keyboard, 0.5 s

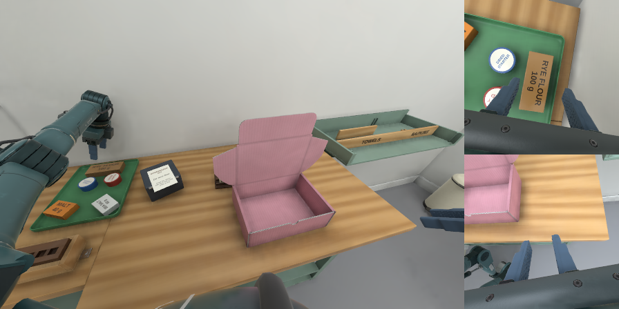R 420 299 182, -26 79 56, 91 0 42, 33. L -534 364 514, -39 92 -7, -20 -1 98, 67. Base. Camera 474, 0 60 80, 100 0 0

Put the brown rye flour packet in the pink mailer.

L> a12 f40 s9 q2 z4
